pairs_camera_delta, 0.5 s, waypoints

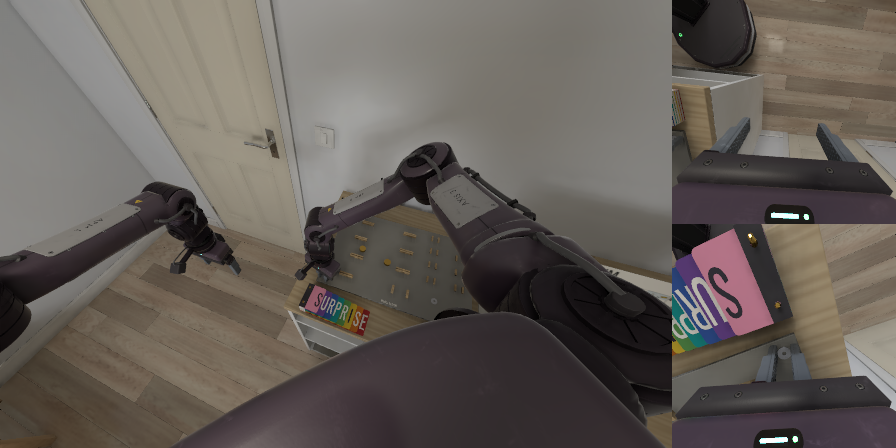R -44 184 791, -1 62 78, -80 -47 37, 18. L -350 127 691, 0 62 79, -94 -27 21, 96. Base. Head -26 52. Camera 756, 0 -62 -79

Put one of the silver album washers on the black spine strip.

R: position x=-17 y=-20 z=-67 rotation rx=-0.1 ry=-3.9 rz=-4.8 grip=-2 | L: position x=+0 y=+0 z=+0 | base forward=+0 left=+0 turn_left=+0.0
